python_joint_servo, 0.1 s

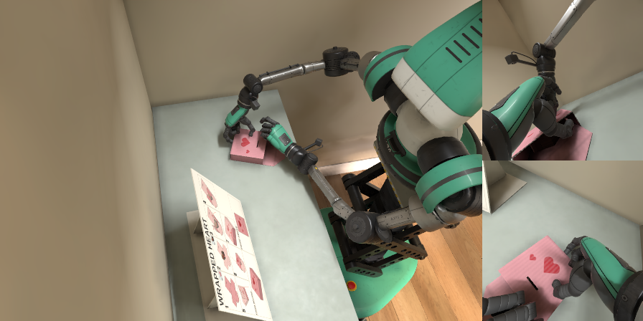R joints 24 57 -22 93 70 -65 16, 498 -321 38, -24 31 -92, 97 7 -23, 41, tips 15 9 117, 15 86 118, 6 44 74, -10 40 66, -21 39 59. L joints 40 -5 -86 70 -86 -26 123, 403 -330 55, 47 -69 -55, -32 44 -84, 41, tips 15 -8 117, 15 -85 118, 6 -44 75, -10 -40 66, -21 -39 59. Torso joints 272. Base. Camera 667 625 1263, -10 -56 -82, -99 17 0
right.servo_j([0.423, 0.988, -0.379, 1.627, 1.218, -1.133, 0.288])
right.gripper.move(0.041)
right.move_thumb(0.015, 0.009, 0.117)
right.move_index(0.015, 0.086, 0.118)
right.move_middle(0.006, 0.044, 0.074)
right.move_ring(-0.010, 0.040, 0.066)
right.move_little(-0.021, 0.039, 0.059)
left.servo_j([0.705, -0.085, -1.492, 1.214, -1.499, -0.457, 2.150])
left.gripper.move(0.041)
left.move_thumb(0.015, -0.008, 0.117)
left.move_index(0.015, -0.085, 0.118)
left.move_middle(0.006, -0.044, 0.075)
left.move_ring(-0.010, -0.040, 0.066)
left.move_little(-0.021, -0.039, 0.059)
torso.move(0.272)
base.move(0.000, 0.000, 0.000)

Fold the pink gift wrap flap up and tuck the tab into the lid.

right.servo_j([0.418, 0.987, -0.380, 1.624, 1.216, -1.124, 0.283])
right.gripper.move(0.040)
right.move_thumb(0.014, 0.009, 0.117)
right.move_index(0.014, 0.085, 0.118)
right.move_little(-0.022, 0.039, 0.058)
left.servo_j([0.653, -0.011, -1.491, 1.408, -1.132, -0.553, 1.792])
left.move_index(0.015, -0.085, 0.117)
left.move_ring(-0.011, -0.040, 0.066)
left.move_little(-0.021, -0.039, 0.060)
